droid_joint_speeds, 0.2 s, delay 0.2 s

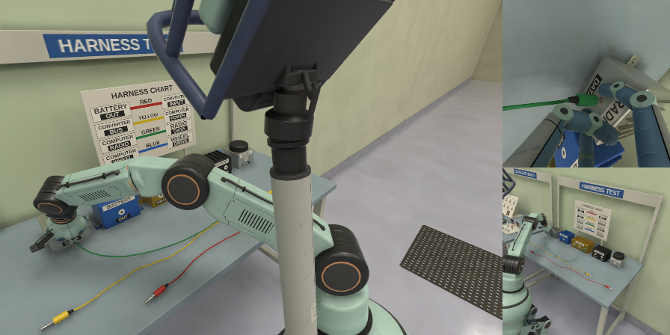R joints -38 49 50 -31 53 55, 628 395 48, 48 -3 -88, 88 -6 48, 38, tips 0 28 102, 23 14 147, -23 13 146. Torso joints 177. Base. Camera -201 460 638, 61 -64 -46, -71 -70 2

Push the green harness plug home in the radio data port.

[-0.02, -0.18, 0.36, 0.00, -0.18, -0.04, 0.73, 0.000, 0.000, 0.000, 0.000, 0.000, 0.000, 0.000, 0.000, 0.000, 0.000, 0.000, 0.000, 0.00]
